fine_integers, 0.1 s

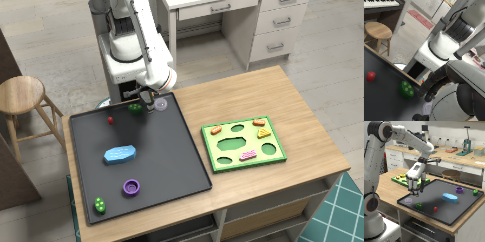R 442 -16 951, 2 -1 -100, -100 0 -2, 39, tips 21 36 177, 34 97 178, 9 96 178, -14 57 94, -30 56 85. Base. Camera 1370 -208 2040, -58 21 -79, 33 94 0
44236,-1574,95125,-22168,22172,-246,3852,2122,3648,17680,3387,9652,17838,907,9606,17781,-1400,5686,9400,-3031,5568,8480,0,0,0

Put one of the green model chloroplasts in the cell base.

41842,-5270,95070,-18617,25363,-119,3862,2115,3697,17682,3384,9607,17834,906,9609,17777,-1405,5694,9388,-2981,5555,8457,-6,0,1
